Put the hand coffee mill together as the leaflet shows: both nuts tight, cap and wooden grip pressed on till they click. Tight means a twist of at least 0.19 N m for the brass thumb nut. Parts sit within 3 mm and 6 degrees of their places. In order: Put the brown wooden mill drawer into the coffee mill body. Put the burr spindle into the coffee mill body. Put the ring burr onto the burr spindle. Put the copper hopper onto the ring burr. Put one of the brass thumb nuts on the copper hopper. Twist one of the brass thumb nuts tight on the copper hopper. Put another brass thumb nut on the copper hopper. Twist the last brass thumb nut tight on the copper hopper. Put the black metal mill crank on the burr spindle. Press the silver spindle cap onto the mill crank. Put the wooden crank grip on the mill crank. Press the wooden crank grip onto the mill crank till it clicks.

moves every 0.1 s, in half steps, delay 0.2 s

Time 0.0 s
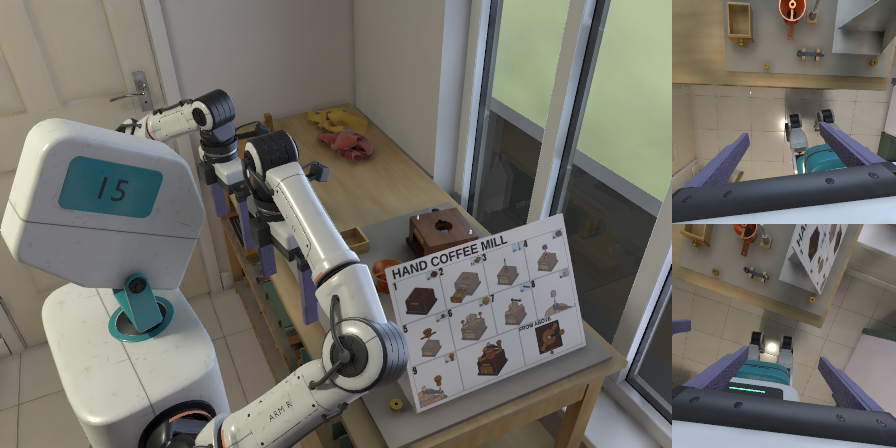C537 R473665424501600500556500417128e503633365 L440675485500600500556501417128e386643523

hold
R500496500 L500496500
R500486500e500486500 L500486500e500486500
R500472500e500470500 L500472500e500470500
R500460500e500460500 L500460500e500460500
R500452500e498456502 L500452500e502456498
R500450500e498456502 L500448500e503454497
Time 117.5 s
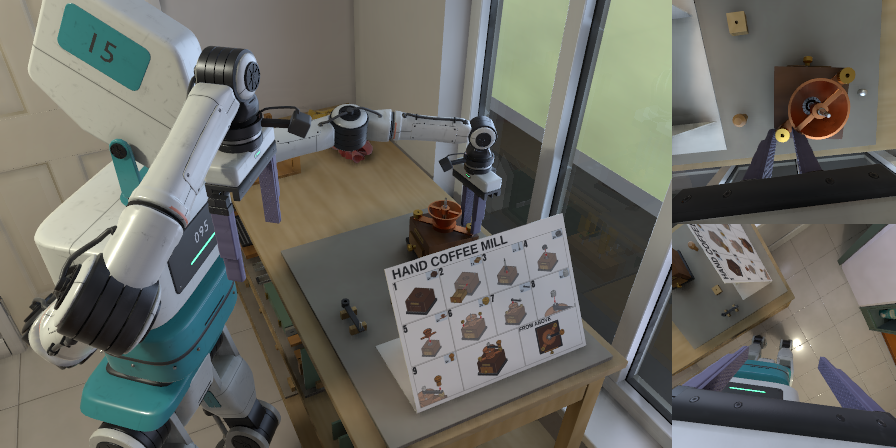C537 R465631415500600499473499404128e439599353 L575720540500600500449500586030e500647540

L497500497500390500500e499494504
L500500500500390500500
L497502497500390502500
L493502494500390502500
L496502489500390500500e498492502
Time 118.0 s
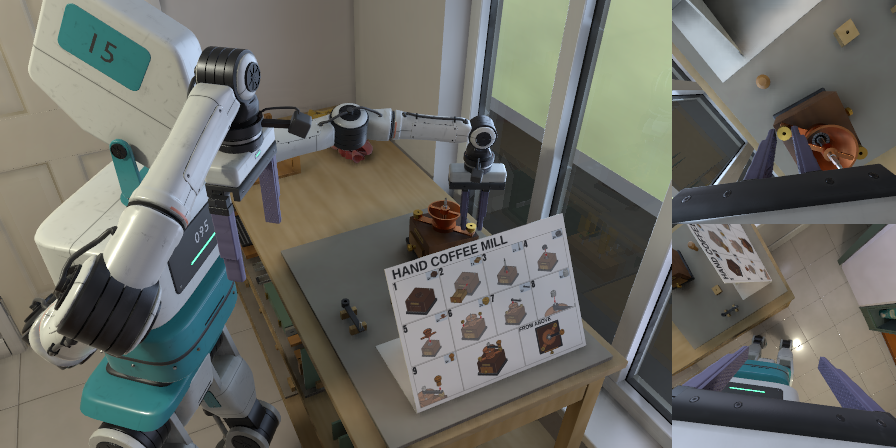C537 R465631415500600499473499404128e439599353 L575720540501600500400501499028e500646540

L500498500500388498500e501490504
L502500500500390500500
L500500500500390500500
L500498498498390500500
L500498500498390500500e502494498
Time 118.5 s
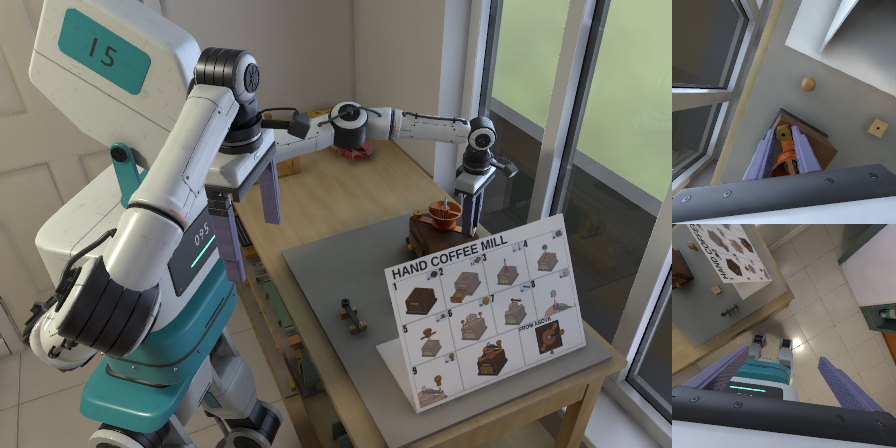C537 R464631415500600499473499404128e438600354 L574721539500600500451500413030e499646540

L500500502500390502500
L500500500500390500500
L500502500500392500500
L497502497498392502500
L493500492498390502500e502494498
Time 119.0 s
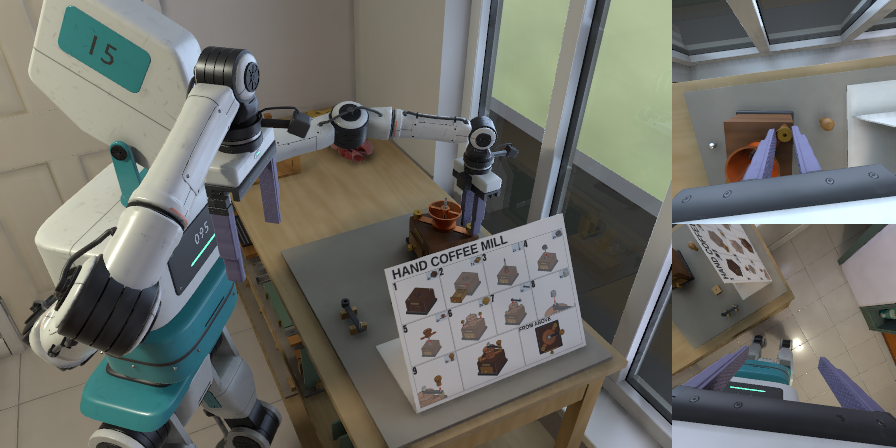C537 R465631415500600499473499404128e439599354 L575720540501600501560500420029e500645539

L495500495500390500500e502488500
L500500500500390500500
L497502497500390502500
L493502494498390502500
L497502495500390500500
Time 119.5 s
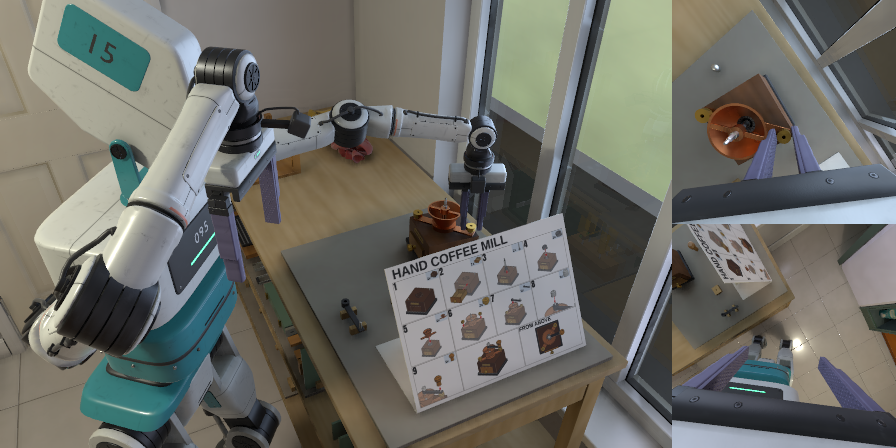C537 R465631415500600499473499404128e439599353 L575720540501600500600499500028e500644539

L502498500500396500500
L502500500500436500500e500494498
L500500500500478500500
hold
L500502500500500500486
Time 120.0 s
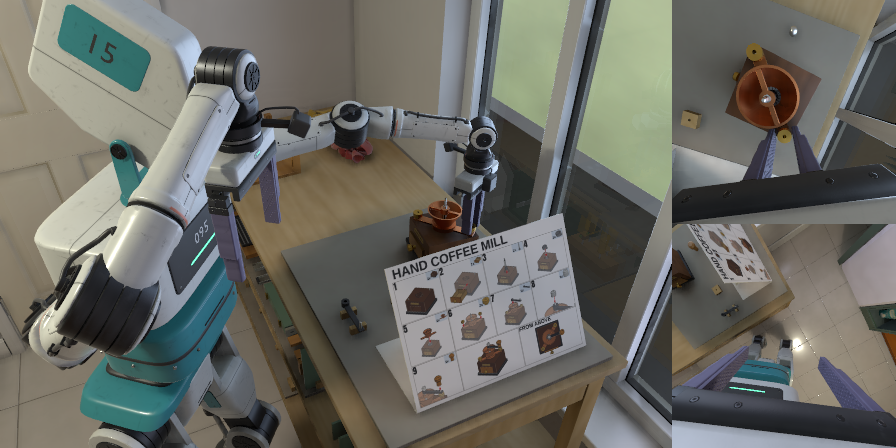C537 R465631415500600499473499404128e439599353 L574721539500600500561500579030e500644538

hold
hold
hold
hold
L500500500500500500492
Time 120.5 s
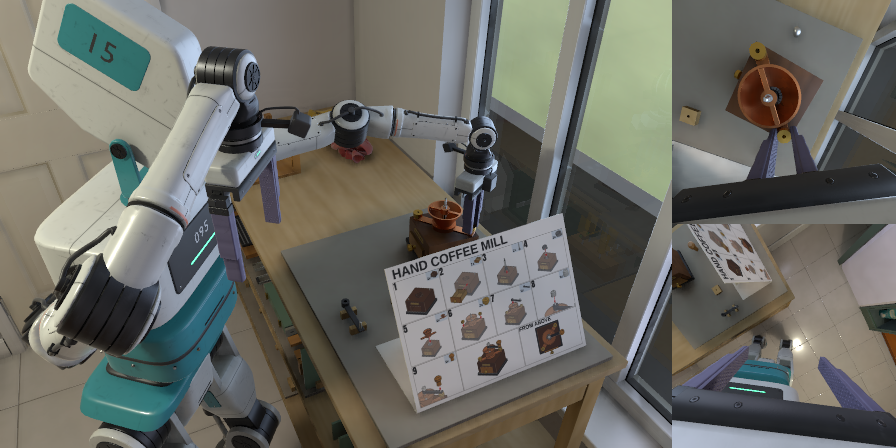C537 R464631415500600499473500404128e439599353 L574721539500600500561500580023e500644538

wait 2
L500500500500548500500
L500500500500594500500
L500498500500608500500
L498498500500608500500e497498503
L498498498500608500500
L498498498500610500500
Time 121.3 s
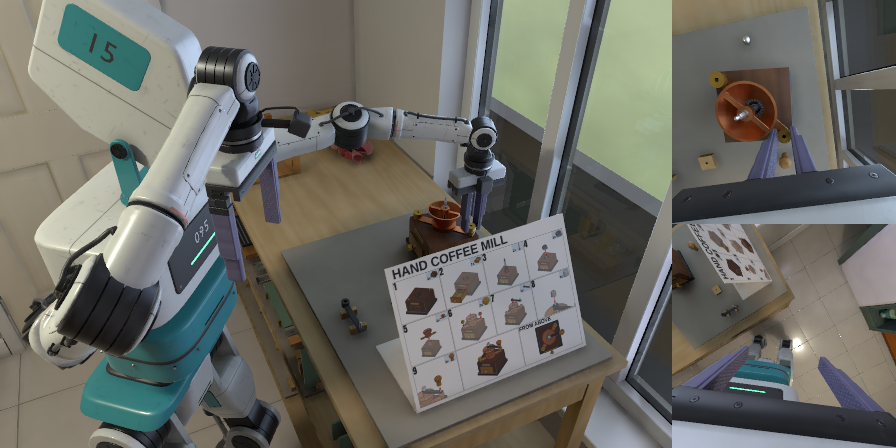C537 R465631415500600499473499404128e439599353 L575721539500600500597500525023e500645538

L497498497500610500500
L496498499500610500500e499498504
L496498499500610500500
L496498499500610500500
L494498499500610500500
